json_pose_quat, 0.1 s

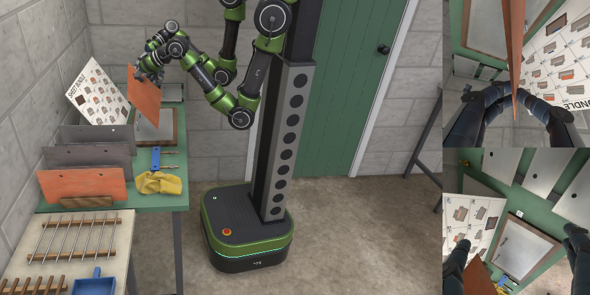R 467 -333 985, 31 24 -92, -87 -33 -37, 126, tips 0 -75 145, 12 74 146, -12 74 147. L 504 -25 1069, 27 -62 -74, 94 33 7, 0, tips 0 6 144, 12 -7 146, -12 -6 146. Base. Camera 536 1246 1583, -24 -80 -56, -97 25 5
{"right": {"position": [0.467, -0.333, 0.985], "rotation": [0.188, -0.814, 0.546, -0.062], "gripper": 0.126, "thumb": [0.000, -0.075, 0.145], "index": [0.012, 0.074, 0.146], "middle": [-0.012, 0.074, 0.147]}, "left": {"position": [0.504, -0.025, 1.069], "rotation": [0.312, 0.548, 0.754, -0.183], "gripper": 0.000, "thumb": [0.000, 0.006, 0.144], "index": [0.012, -0.007, 0.146], "middle": [-0.012, -0.006, 0.146]}, "base": [0.000, 0.000, 0.000]}

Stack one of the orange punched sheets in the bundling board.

{"right": {"position": [0.466, -0.333, 0.985], "thumb": [0.000, -0.076, 0.145], "index": [0.012, 0.074, 0.147], "middle": [-0.012, 0.075, 0.146]}, "left": {"position": [0.469, -0.051, 1.047], "rotation": [0.274, 0.625, 0.700, -0.210], "thumb": [0.000, -0.024, 0.123], "index": [0.012, 0.020, 0.130], "middle": [-0.012, 0.020, 0.131]}}
